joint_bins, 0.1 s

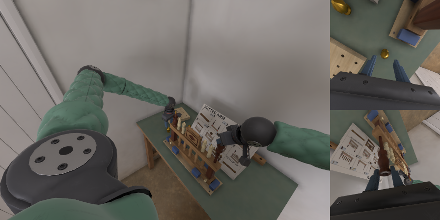R joints 88 21 -97 125 58 -64 54, 568 189 369, 29 45 -84, -85 53 0, 31. L joints 78 73 -111 93 84 -58 115, 667 635 85, 0 0 -100, -100 -5 0, 48. Torso joints 831. Base. Camera 122 71 842, 53 59 -62, 74 -67 0

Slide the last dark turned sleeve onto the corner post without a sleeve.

124 128 125 127 122 129 129 3 127 128 128 127 128 129 128 112 130 128 128 128
